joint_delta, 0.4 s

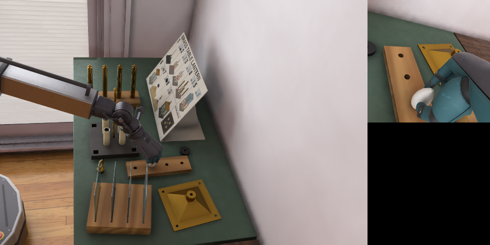R joints 27 78 270 -13 -42 35, 809 -391 849, 12 9 -99, 61 -79 0, 6, tips 15 28 121, 16 66 123, 6 33 80, -8 30 72, -17 31 62. Torso joints 697. Base. Camera 410 -1237 1906, 38 64 -67, 91 -39 15

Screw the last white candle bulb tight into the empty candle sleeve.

R498523489504478495494t501511497i501490498m501499494r500499494l501499496 B500500500
